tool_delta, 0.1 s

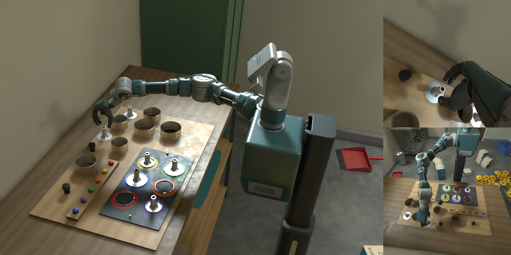R -335 1049 1493, 1 100 0, -90 1 44, 38, tips 15 20 125, 23 73 126, 6 73 126, -10 40 66, -22 39 59. Base. Camera 1135, 2 58 82, 100 -4 0

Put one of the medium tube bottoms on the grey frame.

R497505503499500500501t500500500i500500500m500501500r500501500l500500500
